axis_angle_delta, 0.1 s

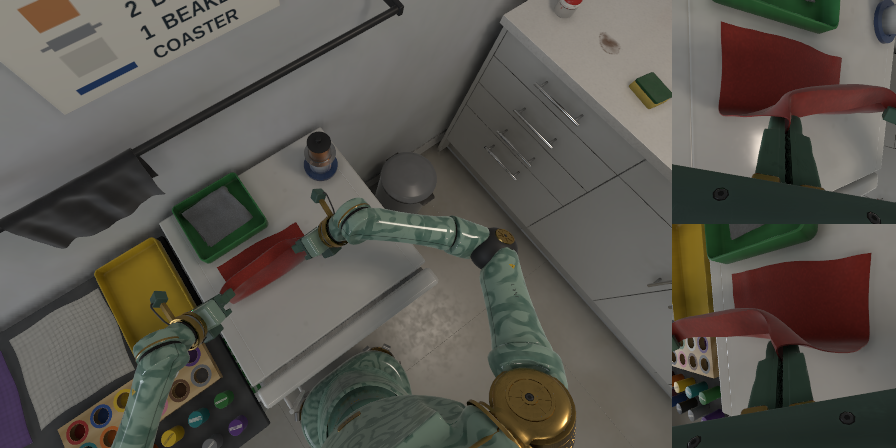R 523 -122 977, 31 53 -79, 17 -85 -50, 2. L 521 74 980, 31 -55 -78, -19 -84 52, 2. Base. Camera 307 -72 1795, 25 -18 -95, -58 -82 0

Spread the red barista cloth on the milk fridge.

right position: -1.1 0.0 -1.0; rotation: 0.29 0.71 -0.64 6.2; gripper: 0.0
left position: -1.1 0.0 -1.0; rotation: -0.32 0.72 0.62 6.5; gripper: 0.5
base: 0.0 0.0 0.0
